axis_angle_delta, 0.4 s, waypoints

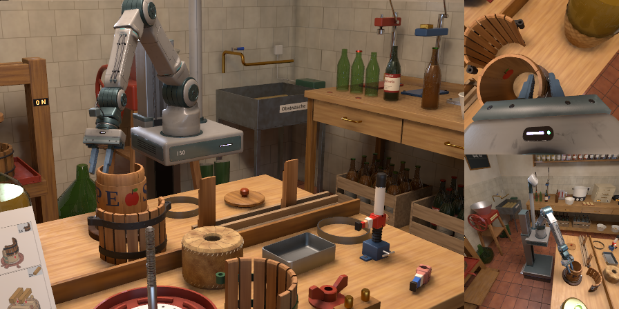R 436 -485 182, 42 -41 -81, -70 -71 -1, 30. Base. Camera 1958 -1068 681, -79 55 -27, 57 82 0

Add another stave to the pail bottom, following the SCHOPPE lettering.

position: 2.5 3.6 5.7; rotation: 0.43 0.27 -0.86 2.6
base: 0.0 0.0 0.0
